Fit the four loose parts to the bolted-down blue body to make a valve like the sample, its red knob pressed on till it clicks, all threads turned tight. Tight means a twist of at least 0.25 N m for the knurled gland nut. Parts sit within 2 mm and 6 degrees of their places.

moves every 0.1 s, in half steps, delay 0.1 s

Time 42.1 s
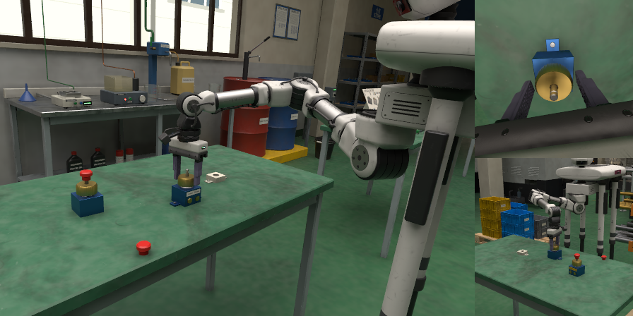C517 R470598505500600500415500553065e555529534

R500500500500426502500
R500500500500388500500
R500500500500376500500
R500500500502374500500
R500500502502374500500
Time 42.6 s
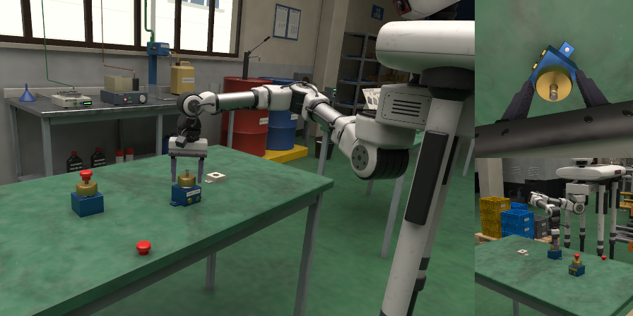C517 R470598505500600500401500490065e555533536

R500500500502372500500
R500500500500374500500
R500500500500374500500e499528506
R500500500500374500500
R500502500502374500500
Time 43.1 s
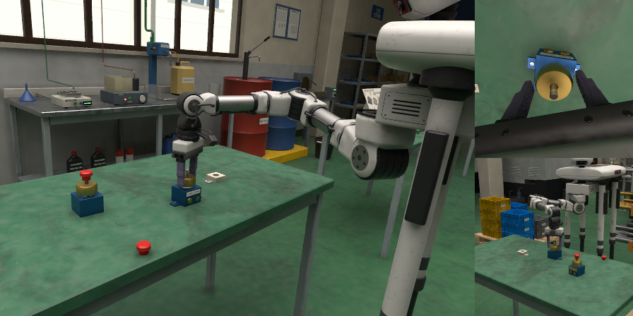C517 R470598505500600500476500403065e555539537

R500500500502374500500
R500500500500372500500
R500500500500372500500
R500500500500374500500
R500500500502374500500
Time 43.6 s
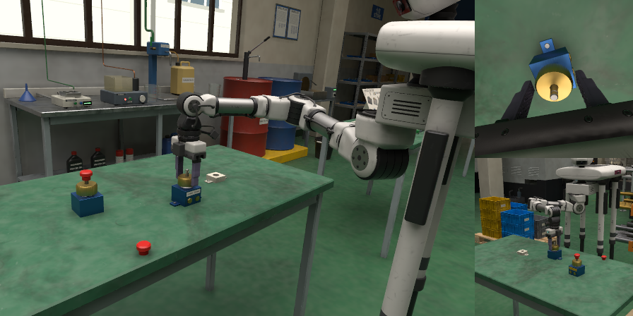C517 R470598505500600500570500429065e555543538

R500500500500374500500
R500500500500374500500
R500500500500374500500
R500500500502374500500e500518502
R500500500502374500500
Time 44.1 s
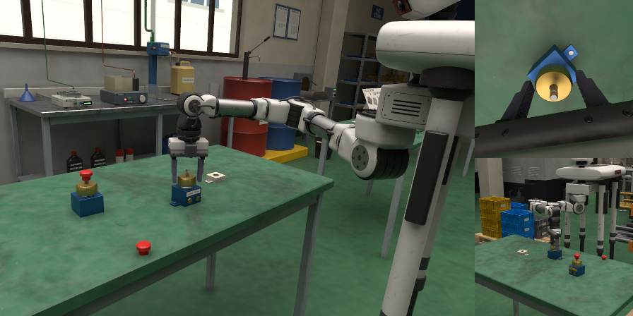C517 R470598505500600500595500531065e554546538

R500500500500372500500
R500500500500400500460
R500500500500448500460
R500500500500486500460
R500500500500498500460
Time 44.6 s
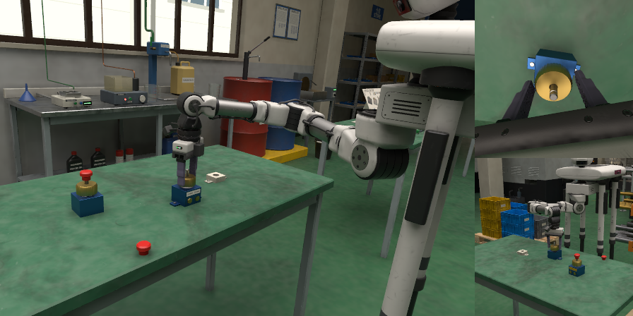C517 R470598505500600500534500594056e554549538

R500500500500500500490
R500500500500500500490
R500500500500528500490
R500500500500576500500
R500500500500612500500
R500500500500624500500
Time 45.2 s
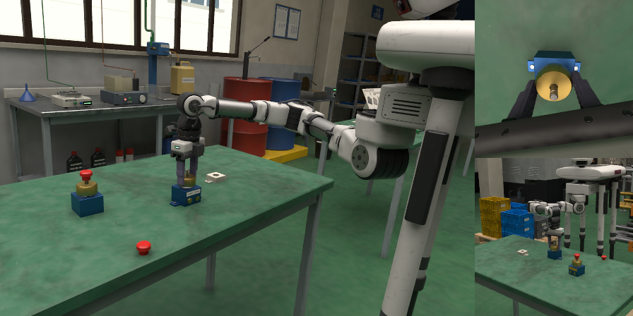C517 R470598505500600500546500589053e554548538

R500500500498626500500
R500500500498626500500
R500500500498626500500
R500500500500626500500e502496500
R500500500500628500500
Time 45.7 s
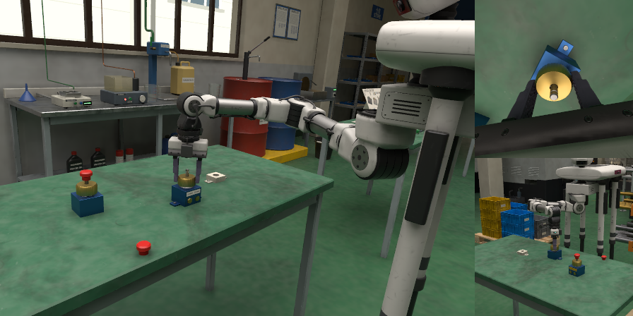C517 R470598505500600500599500489053e554545538

R500500500498628500500
R500500500498626500500
R500500500498626500500
R500500500498626500500
R500500500498626500500
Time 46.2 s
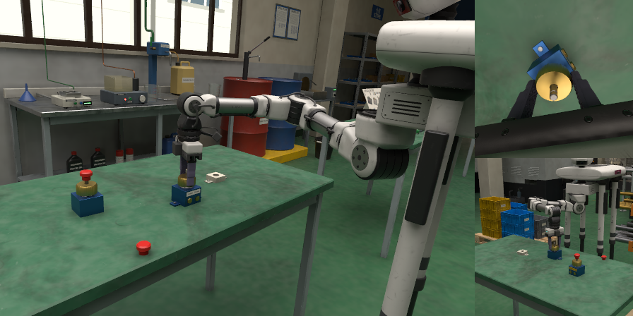C517 R470598505500600500533501406053e555542537

R500500500498626500500
R500500500498628500500
R500500500498628500500
R500500500498626500500
R500500500498626500500
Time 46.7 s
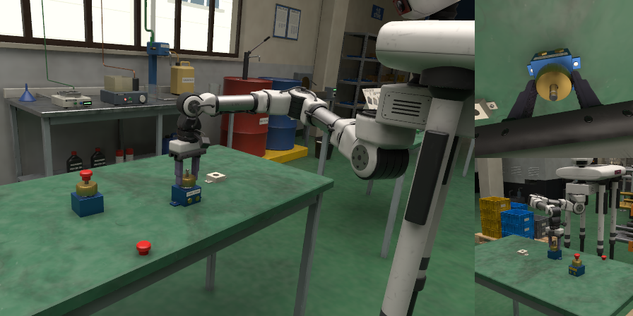C517 R470598505500600501430501429053e555537536

R500500500498626502500
R500500500498628502500
R500500500498628502500
R500500500500600500500
R500500500500552500500
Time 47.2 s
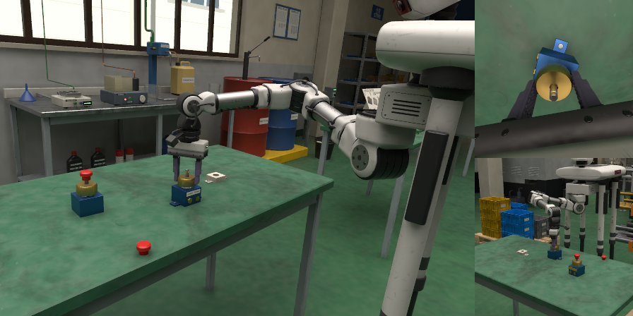C517 R470598505500600500406500533053e555531535

hold
hold
hold
R500500500500500500512
hold
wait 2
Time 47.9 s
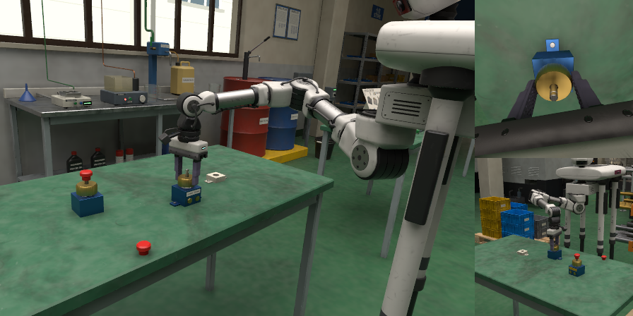C517 R470598505500600500415500553053e555530534

hold
hold
R500500500500474500500
R500500500500430500500
R500500502500396500500
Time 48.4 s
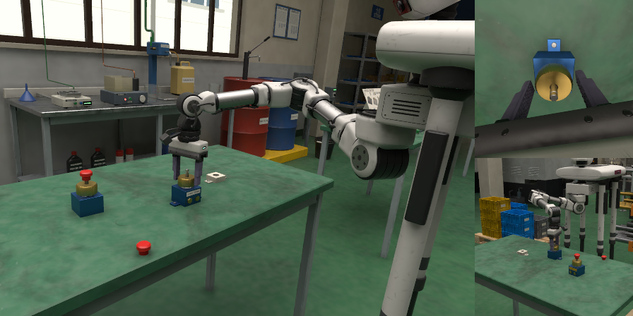C517 R470598505500600500412500548065e555530534

R500500502500384500500
R500500500502382502500e501528508
R500500500502382502500
R500500500500382500500
R500500500500382500500
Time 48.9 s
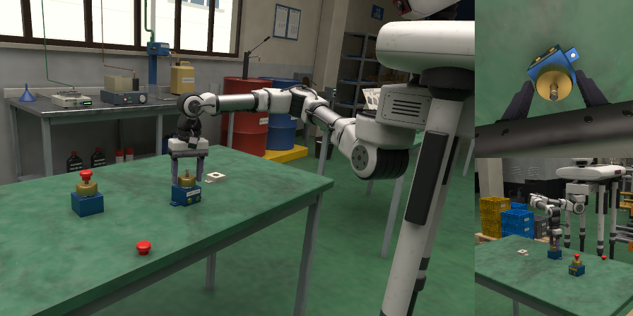C517 R470598505500600500417500445065e555536536

R500500498500382500500
R500500500502382500500
R500500500502382500500
R500500500500382500500
R500500500500382500500
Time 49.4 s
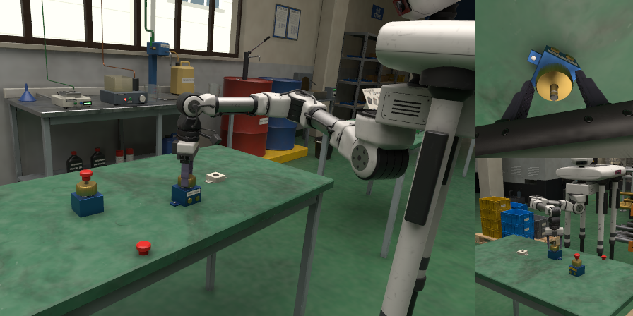C517 R470598505500600500506500400065e555540537

R500500500500382500500
R500500498500382500500
R498500500500382500500e498518502
R500500500502382502500
R500500500502384500500
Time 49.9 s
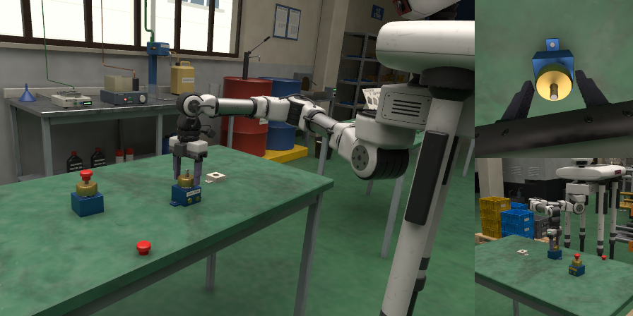C517 R470598505500600500589500455065e554544538

R500500500500384500500
R498500500500382500500
R500500502500382500500
R500500500502382500500
R500500500502382500500e496514500
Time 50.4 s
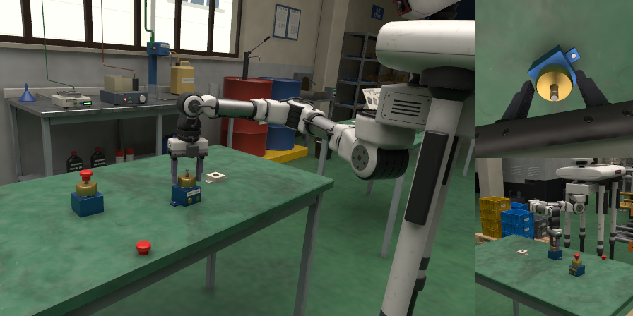C517 R470598505500600500584500554065e554547538

R500502500500382500500
R500500500500382500500
R500500500502382500500
R502500500502406500460
R500500500500452500460
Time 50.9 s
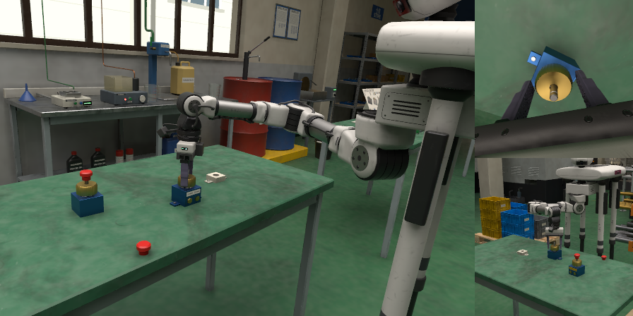C517 R470598505500600500496500600065e554550538

R500500500500486500460
hold
R500500500500500500460
R500500500500500500490
R500500500500528500490
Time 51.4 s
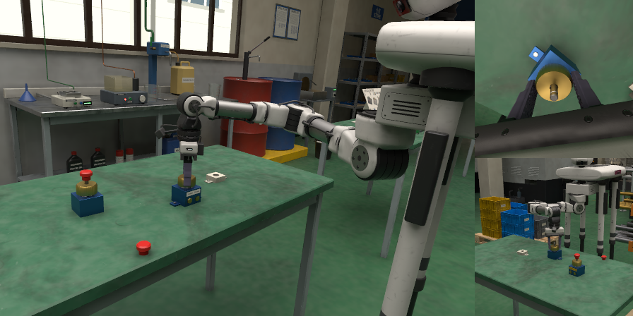C517 R470598505500600500484500599053e554550538

R500500500500576500490
R500500500498612500500
R500500500498624500500
R500500500498626500500e500498500
R500500500498626500500
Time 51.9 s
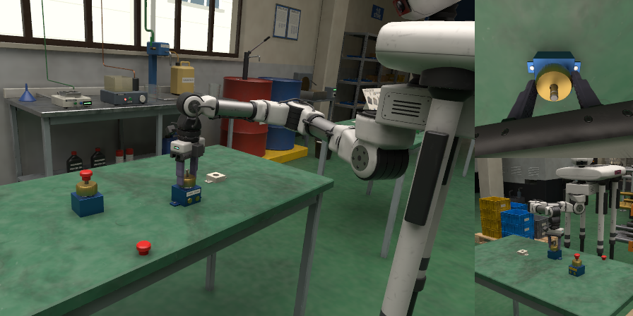C517 R470598505500600501558500582053e554548538

R500500500498626500500
R500500500498626502500
R500500500498628502500
R500500500498628502500
R500500500500626502500
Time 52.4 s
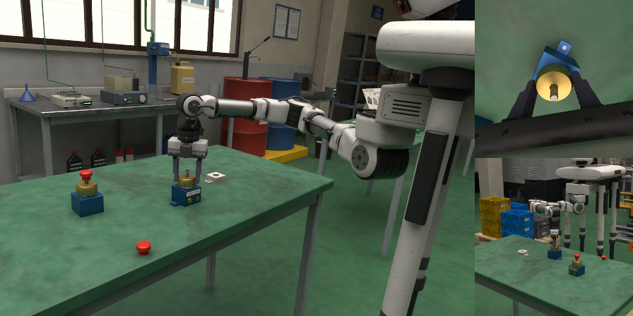C517 R470598505500600500600500495053e554546538

R500500500500626500500
R500500500500626500500
R500500500500626500500
R498500500500626500500
R498500500500628500500
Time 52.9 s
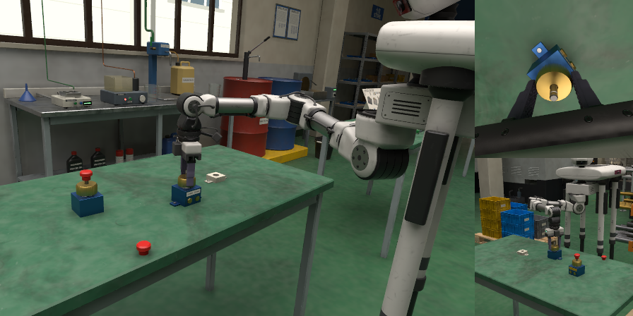C517 R470598505500600500529500404053e555542537

R498500500500628500500
R500500500498626500500e500488498
R500500500498626500500
R500500502498626500500
R500500502500626502500
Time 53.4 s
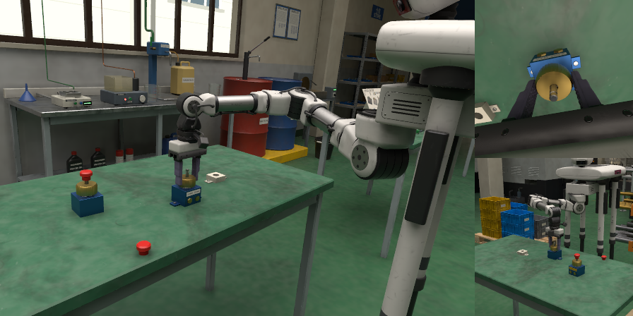C517 R470599505500600500434501425053e555538537

R500500502500628502500
R500500502500616500500
R500500500498592500500
R500500502500570500500
R500500502500556500500
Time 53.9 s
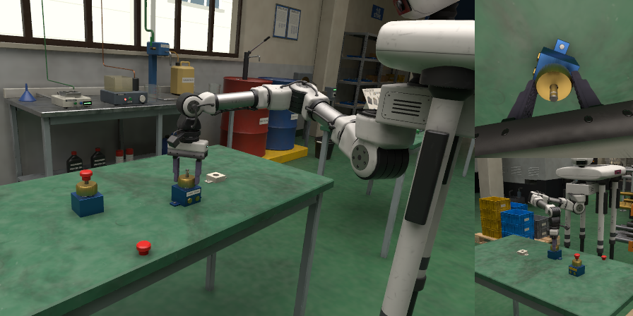C517 R470599505500600500402500522054e555533535

R500500500500546500500
R500500500500538500500e502500500
R500500500500526500500
R500500500500514500500
hold
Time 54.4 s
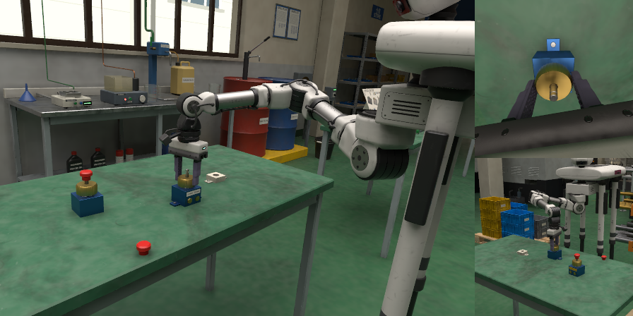C517 R470599505500600500414500551054e555531535

hold
R500500500500504500522
hold
hold
hold
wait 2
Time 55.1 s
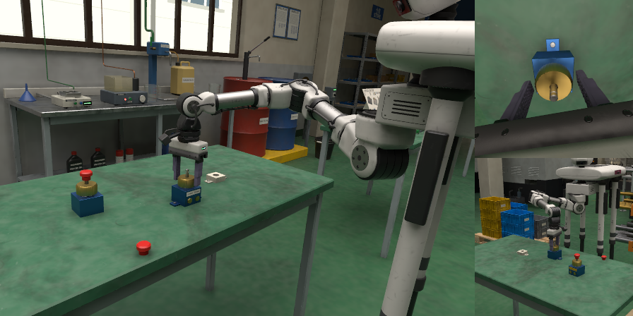C517 R470599505500600500415500552074e555531535

hold
hold
R500474500
R500448500
R499422494500498502500
R496418482500494500480
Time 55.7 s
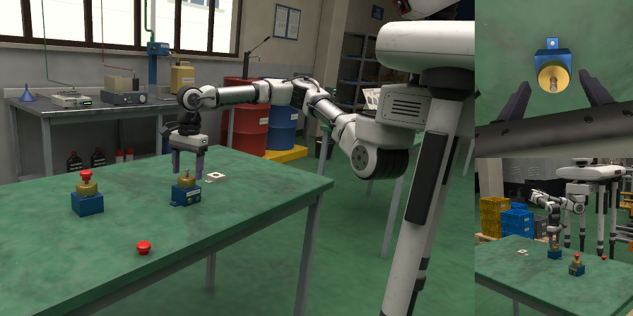C517 R470592505500600500415500553075e555529534

R489438445500484500500
R482470406500472500500
R477498377500462500500
R474512365500456500500
R472518361500452500500
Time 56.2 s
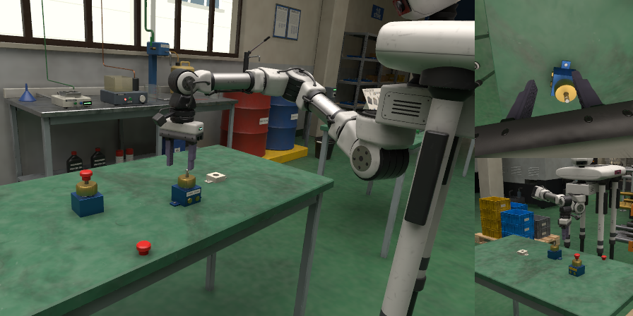C517 R466582485500600500406500533055e548523528

R472520361500450500500
R474520361498448500500e415524440
R474522361498448500500e418526434
R474526363500452500500e420528427
R475534371500456502500e427526421
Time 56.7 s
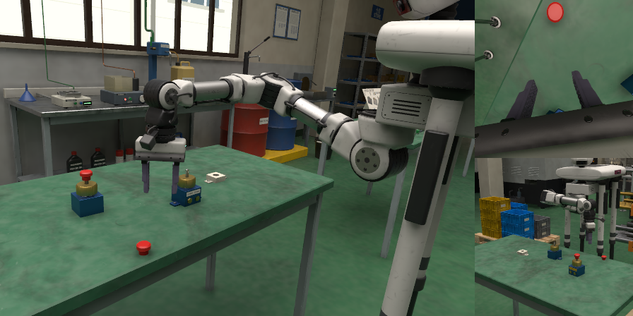C517 R460587449501600500401501488055e527527514

R481550396500462502500e442532435
R487562427500470502500
R493558461500482500500
R497542484
R500522498498498500500
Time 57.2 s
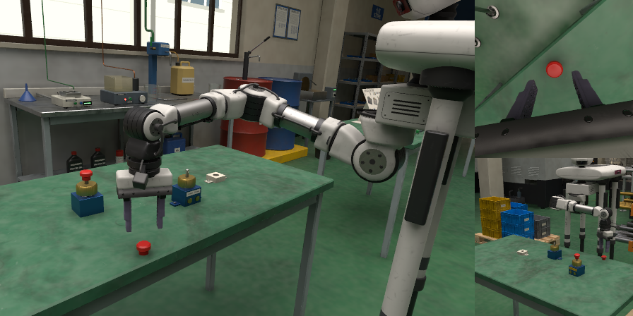C517 R456600429500600501407501463055e513535499

R500508500
hold
hold
R500524500
R498546502
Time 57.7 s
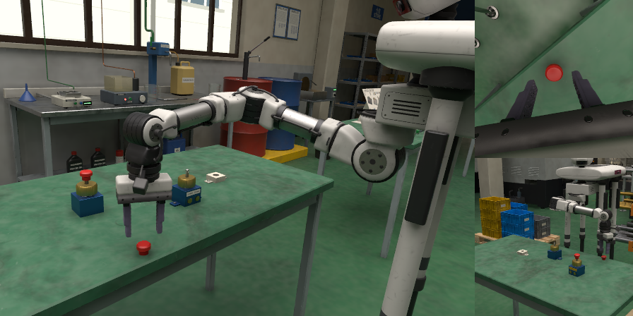C517 R456602429500600500407500462055e513536499

R498554500
R500540500
R502522500
hold
hold
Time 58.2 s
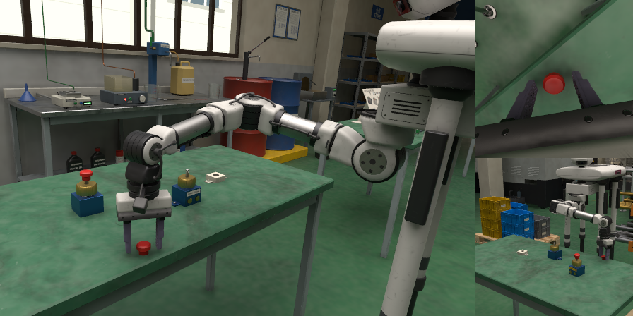C517 R456612429500600500407500463055e512541499

R500500500
R500500500500500500460
R500500500500500500460
R500500500500500500460
hold
R500500500500500500460
R500500500500500500467
R500496500
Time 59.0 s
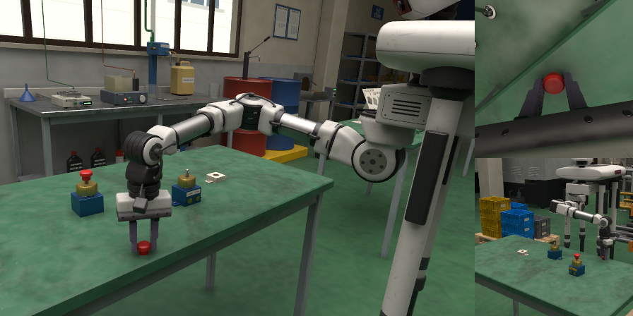C517 R456612429500600500407500463031e512541499

R500478502
R499452506
R502420522
R506402543
R513402573
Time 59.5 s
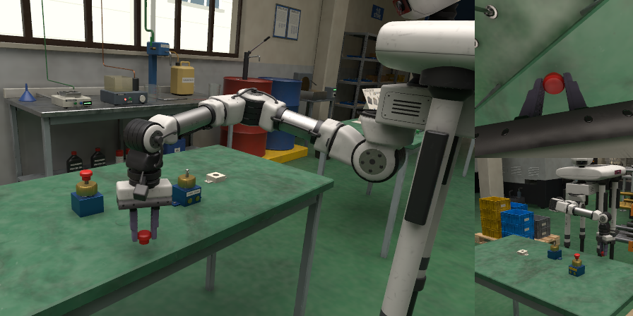C517 R456605430500600500407500463030e514537500

R519416596500500500500
R522436612
R523452621
R525464627e570494567
R525468629
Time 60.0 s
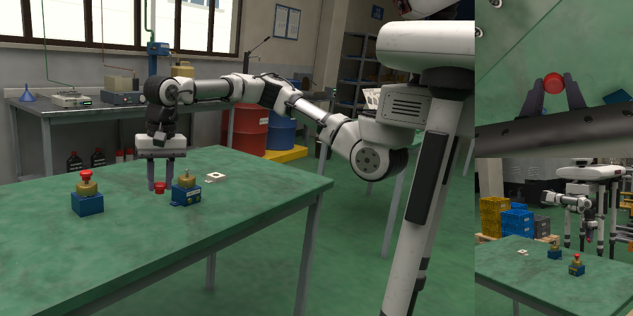C517 R460583455500600499407500463030e529527515

R525472629
R525472629502500500500
R525474627
R525480621
R521500602
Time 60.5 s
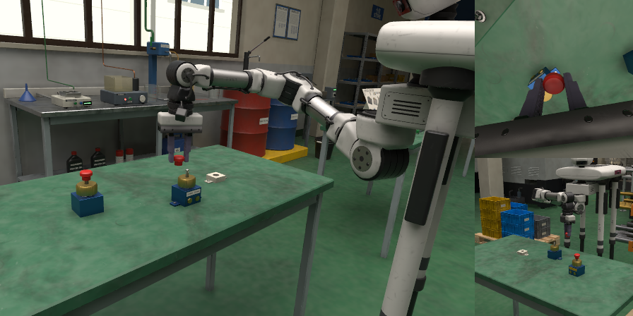C517 R467576488500600500407500462030e547526529

R515520580
R508532547
R502530518
R502520502
hold
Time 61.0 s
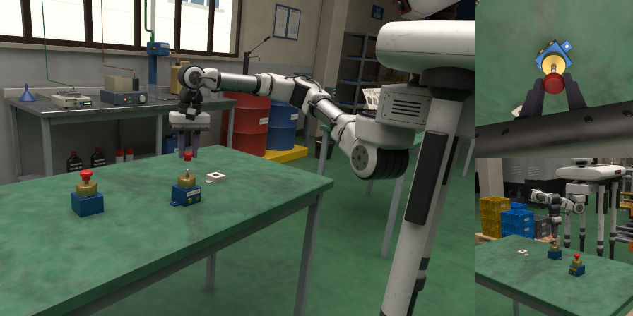C517 R470579505500600500407500463030e556529534

hold
hold
R498514500
R498528500
R500530500
R500522500
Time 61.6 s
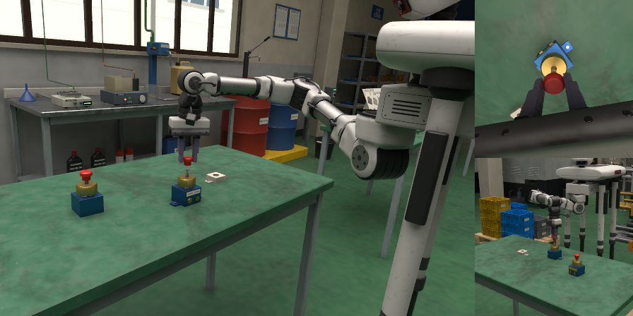C517 R470583505500600500407500463030e555531535

R500518500e498516504
R500520500
R500520500
R500520500
R500518498
